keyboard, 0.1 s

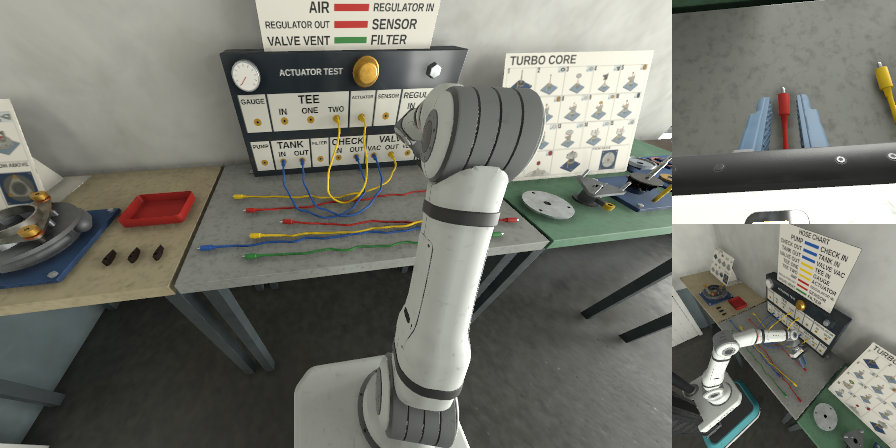R 350 380 619, 69 72 10, 15 -1 -99, 23. Base. Camera 1278, 0 69 72, 100 0 0

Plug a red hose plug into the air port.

> d2 f3 w1
